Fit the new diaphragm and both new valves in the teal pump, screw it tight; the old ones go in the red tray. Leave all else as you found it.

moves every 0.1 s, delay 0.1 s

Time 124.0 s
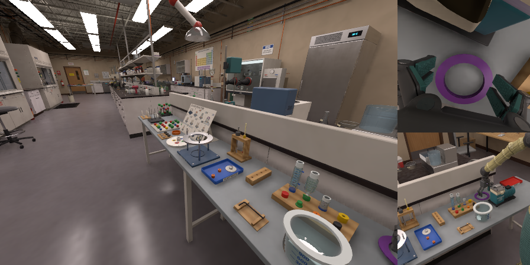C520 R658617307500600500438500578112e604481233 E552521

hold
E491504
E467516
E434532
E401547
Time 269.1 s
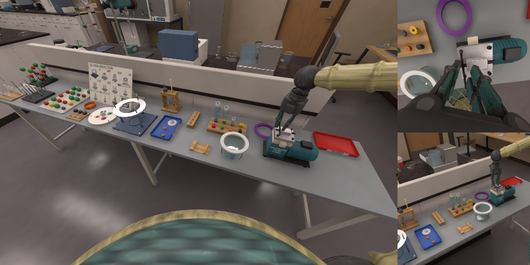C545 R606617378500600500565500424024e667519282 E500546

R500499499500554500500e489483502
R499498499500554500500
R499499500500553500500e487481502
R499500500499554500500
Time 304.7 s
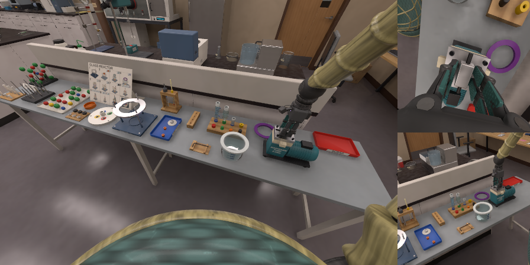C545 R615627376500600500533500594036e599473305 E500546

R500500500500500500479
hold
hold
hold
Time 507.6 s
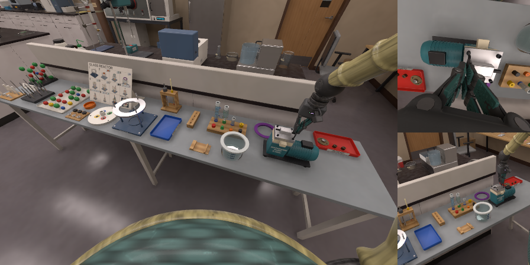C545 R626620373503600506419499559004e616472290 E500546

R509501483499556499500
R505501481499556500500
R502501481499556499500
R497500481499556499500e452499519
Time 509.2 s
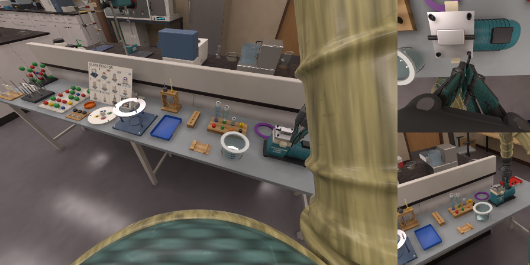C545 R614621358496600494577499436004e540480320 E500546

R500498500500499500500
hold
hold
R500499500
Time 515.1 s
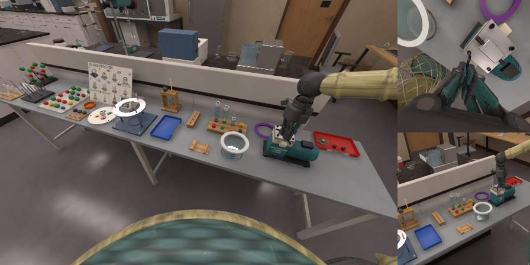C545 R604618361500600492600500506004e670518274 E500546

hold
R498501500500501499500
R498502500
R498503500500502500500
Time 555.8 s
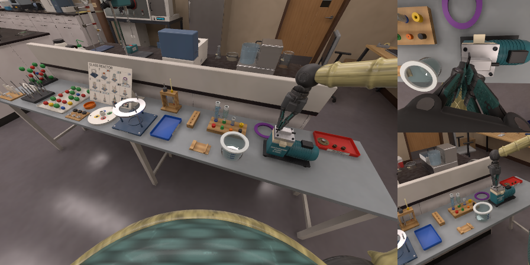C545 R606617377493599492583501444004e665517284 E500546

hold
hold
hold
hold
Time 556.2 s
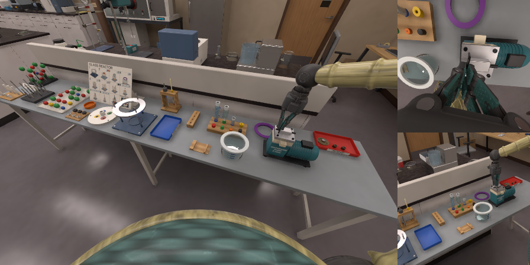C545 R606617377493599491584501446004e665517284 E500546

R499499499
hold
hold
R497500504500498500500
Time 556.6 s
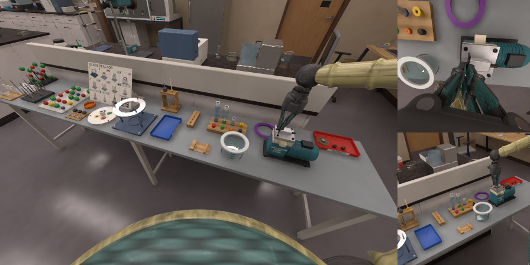C545 R606617377493599491584501446004e665517284 E500546

R495500507500496500500
R496500506
R498500503
R499500500500500500500
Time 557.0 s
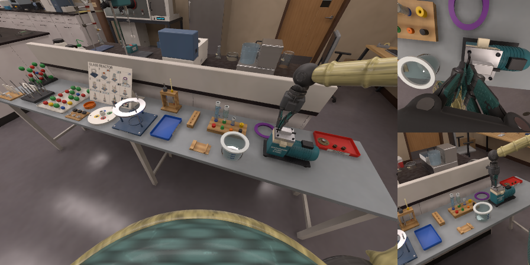C545 R605617379493599491586501449004e664517286 E500546

hold
hold
hold
R500501500500501499500
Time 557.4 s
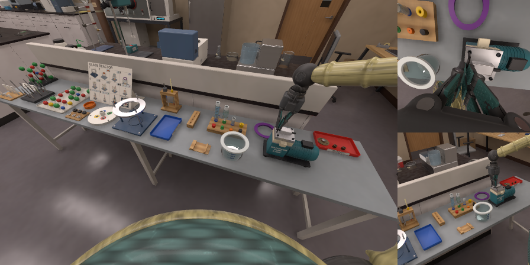C545 R604618379493599491586501449004e663517287 E500546

R500503500500502499500
R499503500500502500500
R498501500500502500500
R498501500500504500500
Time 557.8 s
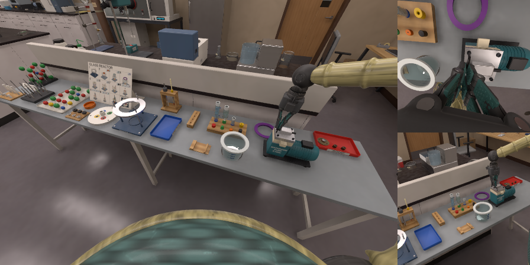C545 R605619379494599491585501447004e663517287 E500546

R498502500499504500500
R499502500499503500500
hold
hold
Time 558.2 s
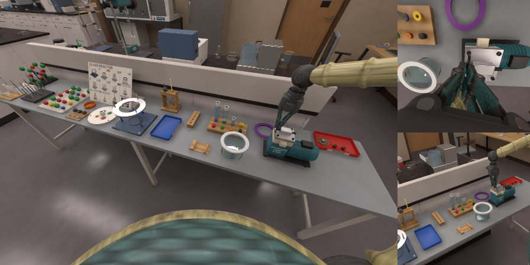C545 R604619380494599492582500443004e663516288 E500546

R500499499499498501500
R501497500500496500500
R501496501
R501497502
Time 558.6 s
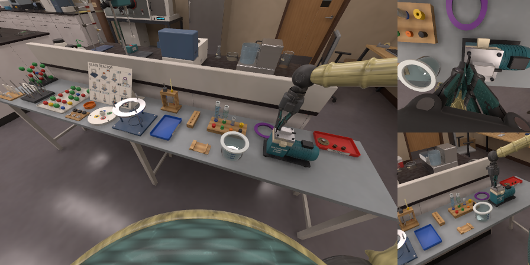C545 R604619380493599490584501446004e663517287 E500546

R501497502
hold
hold
hold
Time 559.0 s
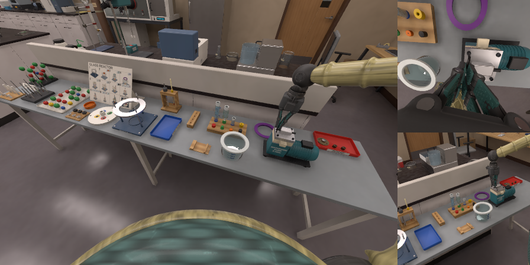C545 R605618380493599490584501446004e663516288 E500546

R500501500
R498502500501504499500
R494501505500522500500
R490500510500542500500e489487506
R490499514500553499500e486482506
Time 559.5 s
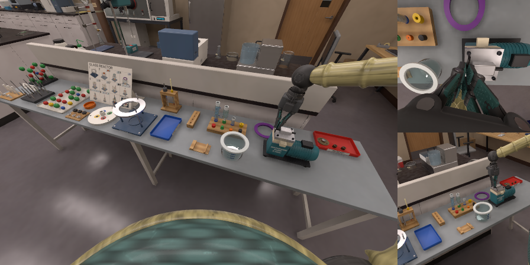C545 R603619381492599492576501435004e661515288 E500546

R492499516501556499500
R496499517502556500500
R500499518502556499500e475473507
R503499517501556499500e471471509
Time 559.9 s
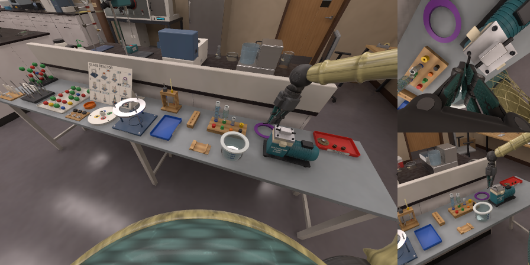C545 R600619387488599500505500400004e654506291 E500546

R507499516500556499500e465468511
R510499514500556499500e461467512
R513499512500556498500e456468513
R515499509500556498500
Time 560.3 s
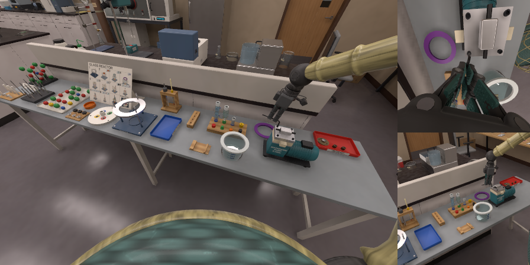C545 R603619394491599508429500430004e641494295 E500546

R516499505500556498500
R517499501500556498500
R517499498500556499500e447477515
R516499494500556499500e449482515
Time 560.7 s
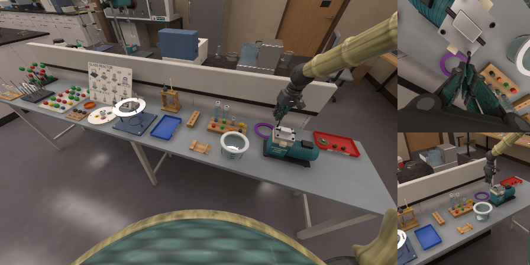C545 R611619396502599511402500517004e615479303 E500546

R515499491500555499500
R513499488499555499500
R510499486499556499500
R506499484499556498500
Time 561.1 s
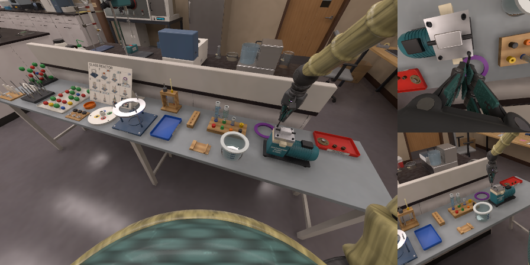C545 R617620393508599507438500579004e599475307 E500546

R503499482499555498500e449498515
R499499482499555499500e454500513
R496499482500556499500e455503513
R492499484499556499500
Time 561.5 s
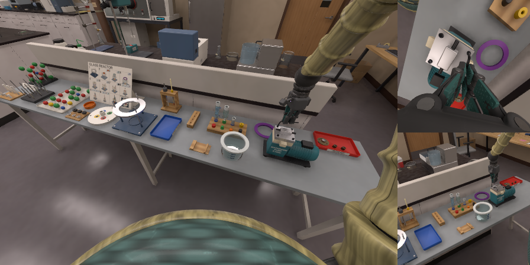C545 R619619386510599498518500598004e579474313 E500546

R489499486499555499500
R486500489499555500500
R484500491499556500500e462511512
R483500495499556500500
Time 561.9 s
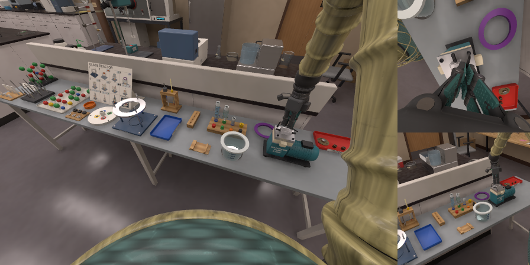C545 R614619380506599490585500553004e559476318 E500546

R483500498500554500500
R486500500500541500500
R492500501500524500518
R496500501500511501500
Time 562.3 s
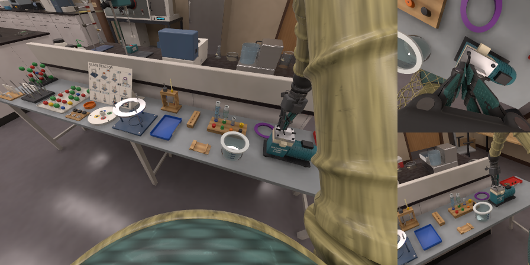C545 R608619378498599489598500480004e545482323 E500546

hold
R500500499500500500500
hold
R500495500
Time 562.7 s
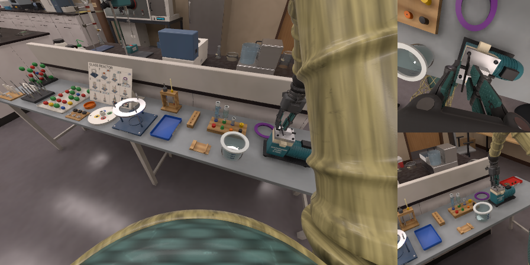C545 R607619379496599489595500470024e543482323 E500546

R500491500501498500500
R499492498506489499500
R498495496510476497500
R499497496508461498500
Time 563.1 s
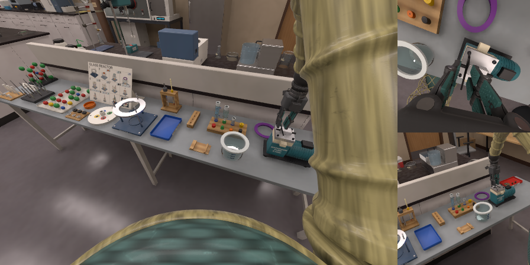C545 R607617378497600493597501477024e544479320 E500546

R500499498504449500500e544478479
R501500501501443501500
R501500501500441500500
R499499499499442500500e548491483
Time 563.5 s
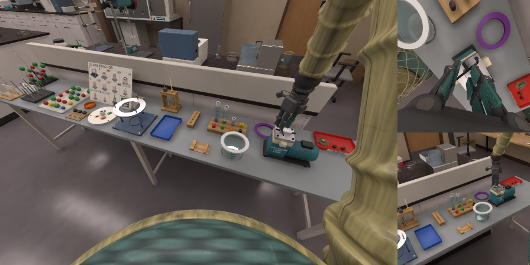C545 R607617378500600500589500545024e559470311 E500546

R498499499499442500500
R500500500500442500500
R501501500500442500500
R499500500499442500500e549502485
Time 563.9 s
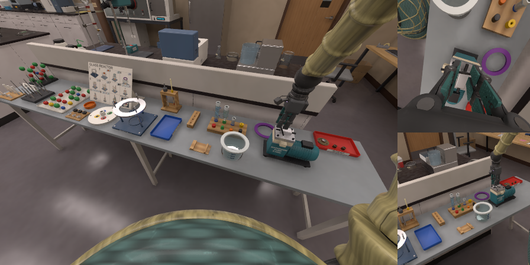C545 R606616378501600500522500598024e579467304 E500546

R499499500499442500500
R500499500500442501500
R500500500500442501500
R500500500500442500500
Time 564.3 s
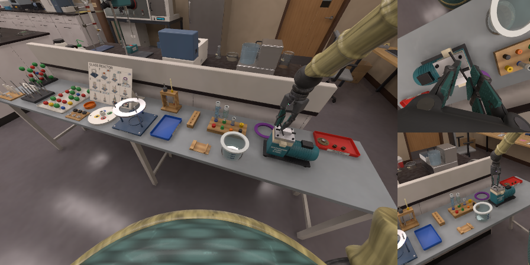C545 R606616378500600500430500572024e606470296 E500546

R499500499499442500500e549517487
R499500500499442500500
R500500500500442500500
R500500500500442500500e546525487
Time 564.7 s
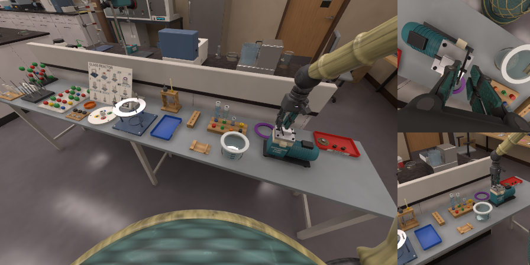C545 R606616378500600499400500503024e621476292 E500546

R499499499500442500500
R500500500500442500500
R500500500499443500500e538529492
R499500500499443500500
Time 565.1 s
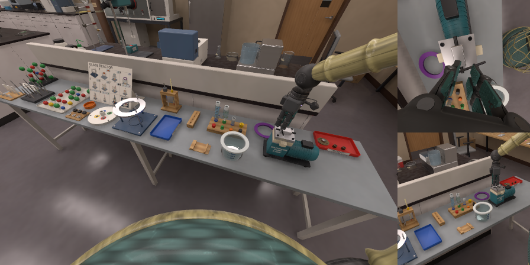C545 R606616378501600500434501425024e639487287 E500546

R499500500500444501500
R499500499500445501500e527528494
R499500499500444500500
R499500500500445500500e521525496
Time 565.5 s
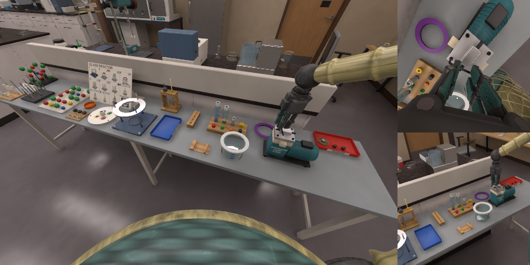C545 R606616378500600500512500401024e653499284 E500546

R499500500500446500500
R499500500500451500500e515521498
R499500500500458500500
R499500500500469500500
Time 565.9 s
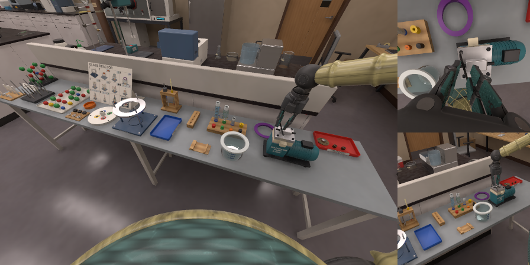C545 R606616378500600500580500439024e661509282 E500546

R499499500500480500500
R499499499500489500500
Re502504500
hold
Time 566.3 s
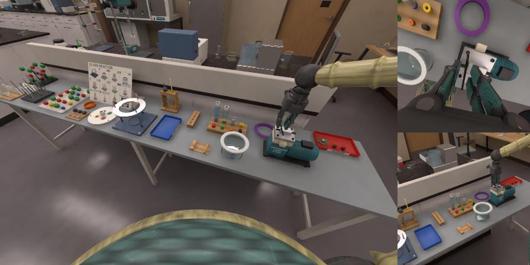C545 R607616378500600500595500470024e663512282 E500546

hold
R501504500499493500500
R502507499499487500500
R503509499500490500500
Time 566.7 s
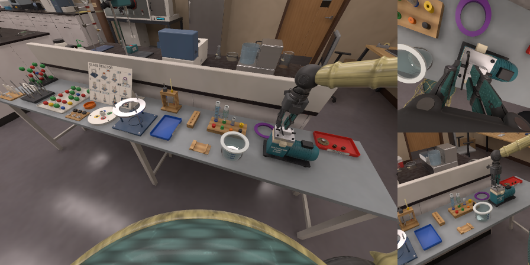C545 R607617378500600500597500474024e664514282 E500546

R502508499
R501505499
R499502500500500500476
R499501500
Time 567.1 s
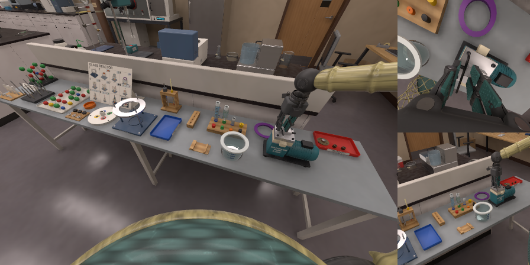C545 R608620377500600500599500483024e665515282 E500546

hold
hold
R498499501499504500500
R492499504496523501500e491493511
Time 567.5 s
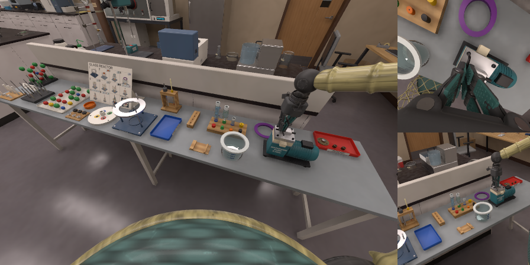C545 R608620377500600500599500483004e665516282 E500546

R487498508494544502500e483487518
R485499512496554502500e479482518
R486500514499556501500e478479514
R490501515501556500500e477478512
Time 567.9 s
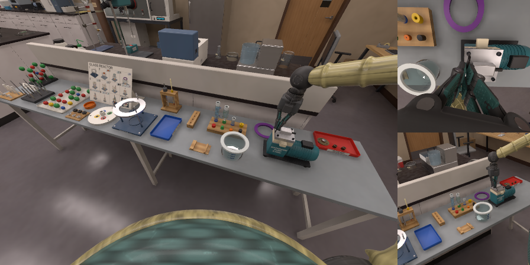C545 R603620381495600494568499427004e656508290 E500546

R493501517501556499500e476477511
R497501518501556499500
R500501518501556499500
R505501518501556499500
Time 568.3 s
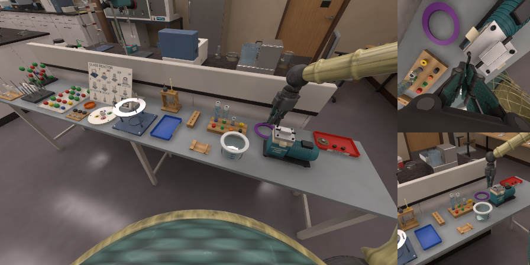C545 R600620387493600499501499400004e648501295 E500546

R508501517501556499500e465475512
R511501514501556499500e464476511
R514501511501556499500e460476512
R516501508500556498500e457476513
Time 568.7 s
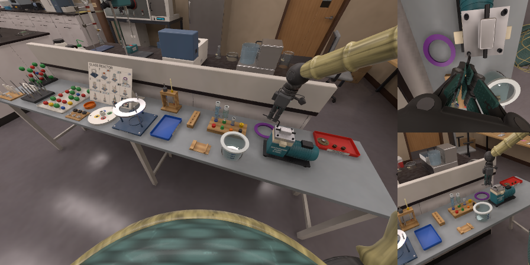C545 R603620395494600505426499432004e633490300 E500546

R517501505500555498500
R518501501500555498500
R518500497500556499500
R517500493500556499500
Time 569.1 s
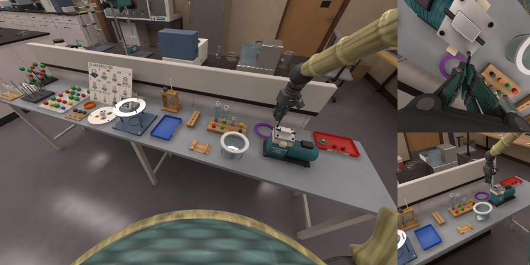C545 R610620397500600507400499510004e616481305 E500546

R515500490499555499500e453488512
R512500487499555498500e453491513
R510500485499556498500e452492513
R506500483500555499500e451495513
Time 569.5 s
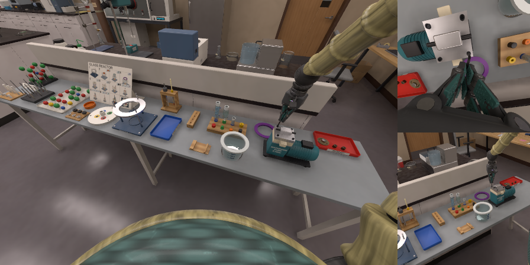C545 R617620393505600504441499581004e597476309 E500546

R502500482500555499500e451497513
R498500482499555499500e450500513
R495500482499555499500e450503514
R491500484499555499500e450506513
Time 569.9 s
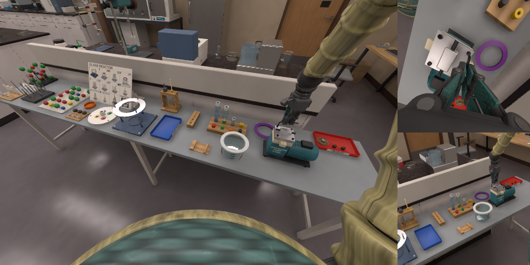C545 R618620385506600499531499595004e572474315 E500546

R488500486499556499500e451509514
R485500489499555500500
R483500492499555500500
R482500496499556500500
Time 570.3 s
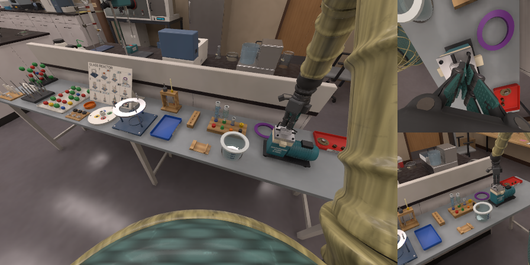C545 R614620379504600495587499550004e557477319 E500546

R482500499500553500500
R486500501500539500500
R492500502500523501518
R497500501500510501500
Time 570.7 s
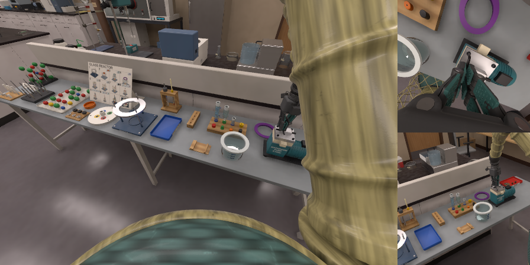C545 R608620378500600493598499478004e539484323 E500546

hold
hold
R499499500
R499495500
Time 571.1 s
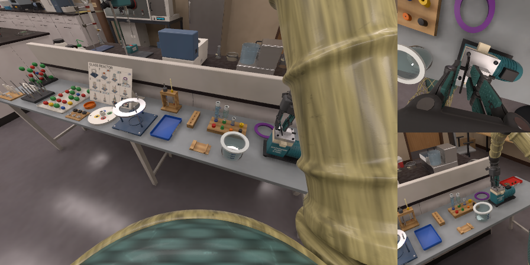C545 R607621379498600493595500470024e537485324 E500546

R500491499501498500500
R501490498504488499500
R502493496506476499500
R501497497505462500500e533475479
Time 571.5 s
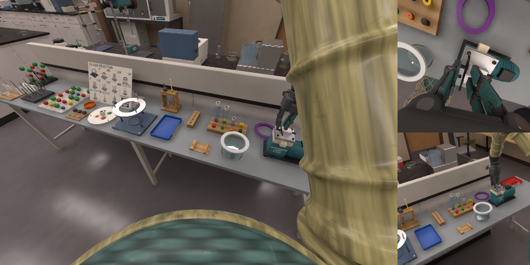C545 R607618378499600495597500477024e538482321 E500546

R501499498502451500500
R501500500500445500500
R500500501500445500500
R499499501500445501500
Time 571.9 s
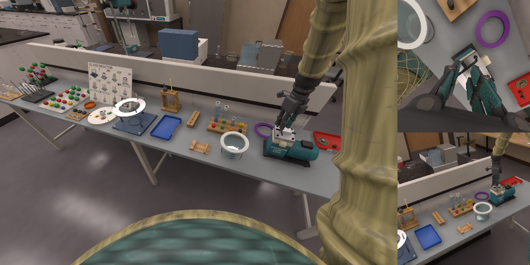C545 R607617377501600500590500543024e553473313 E500546

R499499499499445501500e547490484
R500500499500445500500
R500500500500445500500
R500499500500445500500
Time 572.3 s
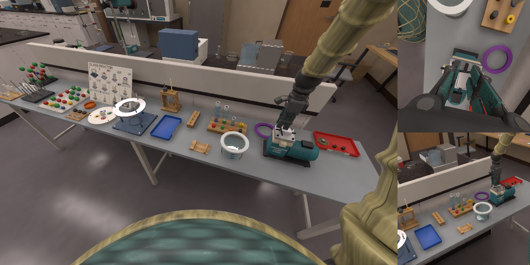C545 R607617377500600500528500596024e573468306 E500546

R500500500500445500500e547500485
R500500500500446500500
R500500500499446500500
R499500500499445500500
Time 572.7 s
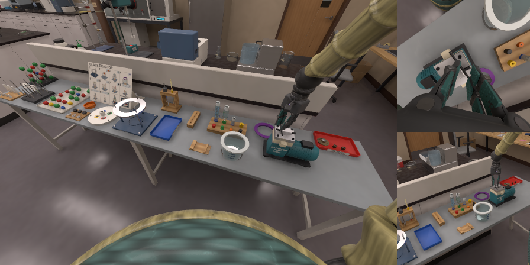C545 R607617378500600500449500586024e592468300 E500546

R499499500500445501500e549511485
R500499499500445501500
R501500499500446500500e547516486
R499501500500446500500
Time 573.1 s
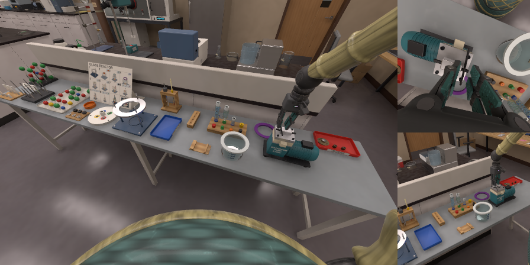C545 R607617378500600500402500520024e612472294 E500546

R498500500499445500500
R499499500499445500500
R500500500500445500500e543526489
R500500500500445501500
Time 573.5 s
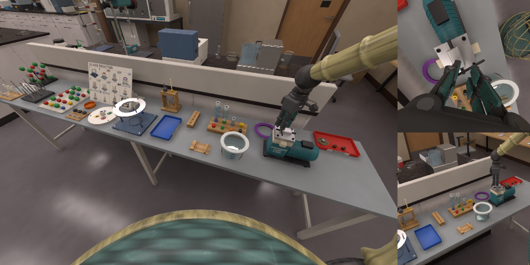C545 R607617378500600499419500441024e630481289 E500546

R500500499500445501500
R499500500500445500500e532528492
R499500500500446500500
R499500500500445500500
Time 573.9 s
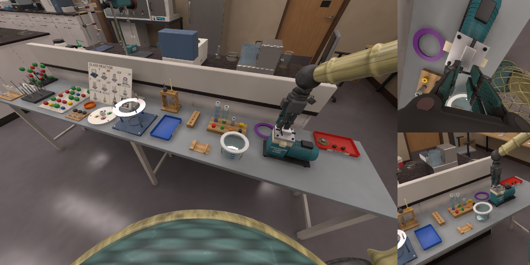C545 R607617378500600500489500401024e647493285 E500546

R499500500500445500500e525527495
R499500499500445500500
R500500499499446500500
R500500500499454500500e515520498
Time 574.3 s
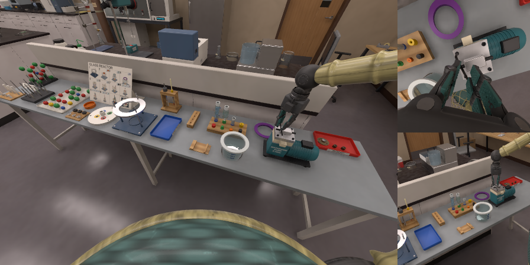C545 R607616377500600500566500424024e657504283 E500546

R499500500500464500500
R499500500500475501500
R499499500500485500500
R499499500500493500500
